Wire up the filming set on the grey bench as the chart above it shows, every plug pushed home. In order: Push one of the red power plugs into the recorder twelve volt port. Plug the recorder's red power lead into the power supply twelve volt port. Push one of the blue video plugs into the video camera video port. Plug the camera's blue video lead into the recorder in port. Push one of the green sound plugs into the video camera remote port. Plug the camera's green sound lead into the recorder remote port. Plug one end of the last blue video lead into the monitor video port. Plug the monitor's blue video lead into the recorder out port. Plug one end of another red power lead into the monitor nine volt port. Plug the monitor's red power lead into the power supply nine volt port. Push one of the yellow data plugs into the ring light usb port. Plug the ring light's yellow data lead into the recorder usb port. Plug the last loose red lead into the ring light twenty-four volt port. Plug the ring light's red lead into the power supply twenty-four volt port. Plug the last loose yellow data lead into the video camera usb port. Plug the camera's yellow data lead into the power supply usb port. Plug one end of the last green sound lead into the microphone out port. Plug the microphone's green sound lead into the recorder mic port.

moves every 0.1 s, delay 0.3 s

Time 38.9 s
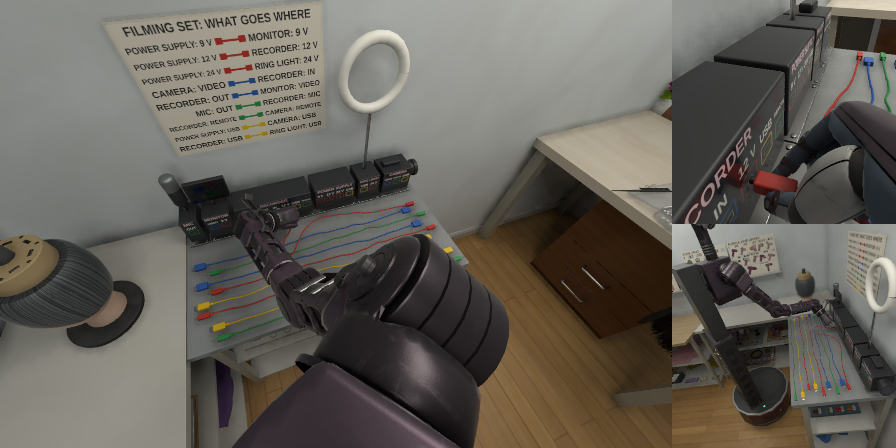C552 R466657388482577561595497532000t510532603i513551605m505538553r491536547l482535542e492612301 E441552

hold
hold
hold
R500499501
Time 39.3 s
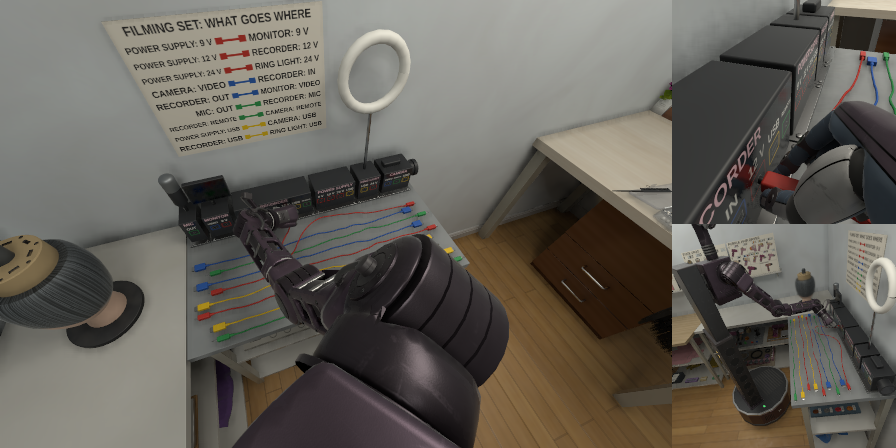C552 R466657389481577561595497532000t513532604i513551605m505538553r491536547l482535542e491611302 E441552

R501500500t504519492i504479491
R501500500t501507498i501493498
Rt500499500i500501500
Rt500497500i500503500
Rt500497500i500504500
hold
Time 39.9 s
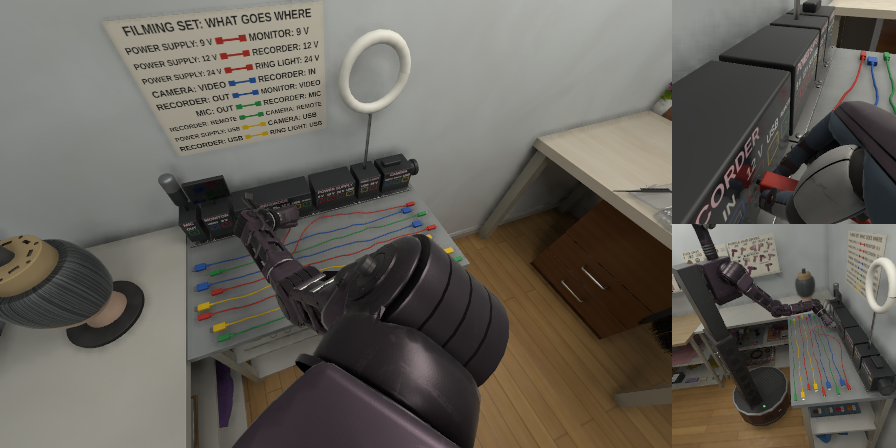C552 R466657389481577561594497533001t513531604i513551605m505538552r491536547l482535542e492612301 E441552

Ri500501500
Ri500499500
hold
hold
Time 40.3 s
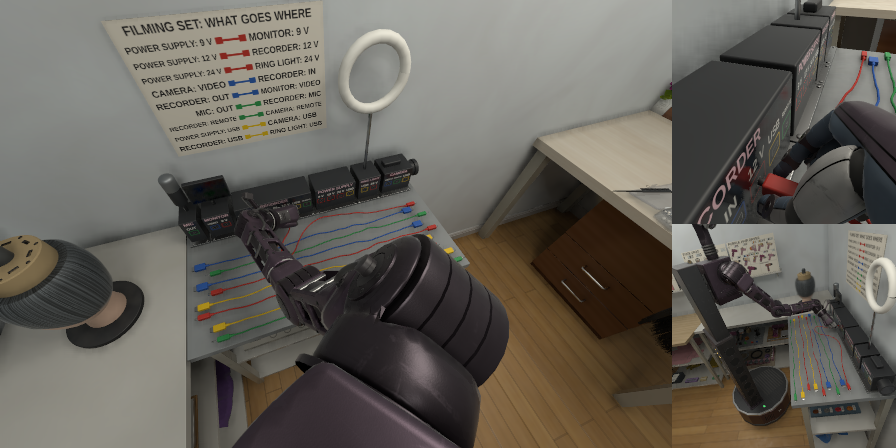C552 R466657389481577561594497533007t513527604i513555605m505538552r491536547l482535542e492612301 E441552

R501499498
R502499495
R503499492
R504499491
R504499491
hold
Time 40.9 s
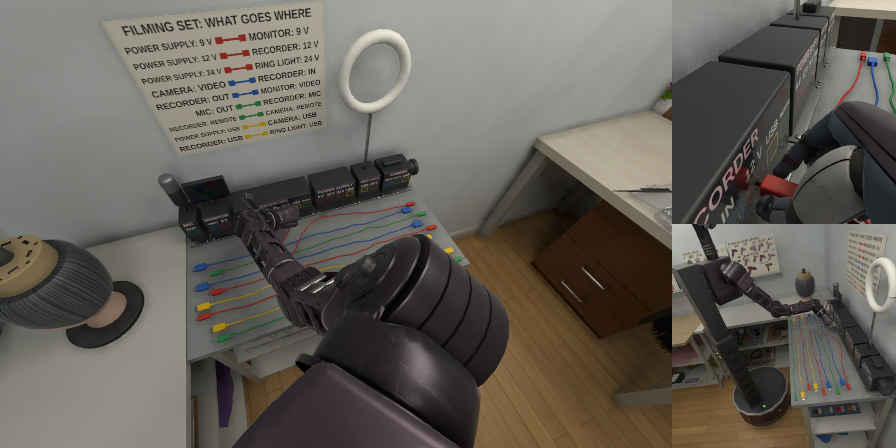C552 R467657388481577561594497533007t513527604i513554605m505538552r491536547l482535542e493612300 E441552

R501499497
hold
hold
hold
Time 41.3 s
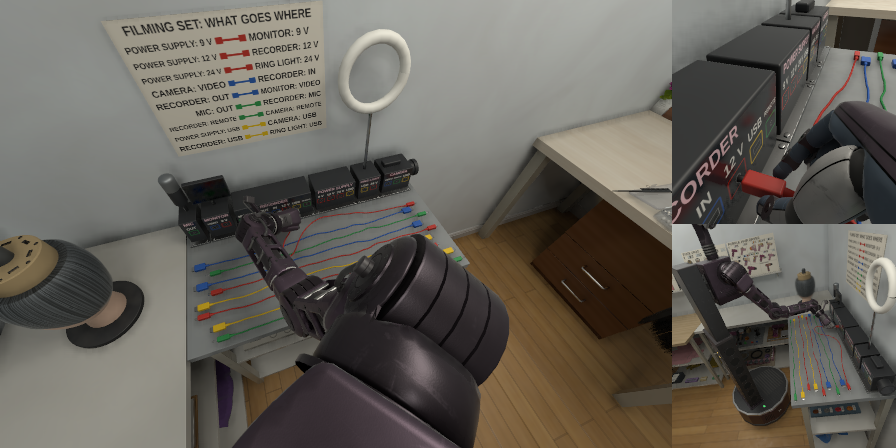C552 R468657385481577561594497533007t513527604i513554605m505538552r491536547l482535542e494614297 E441552

R499499499t500504500i500496500m500499510r500498509l501498508
R499498498
Rt500504500i500496500l500499506
Rt500501500i500499500r500500502
Rt501505498i501495498m500500499r500500499
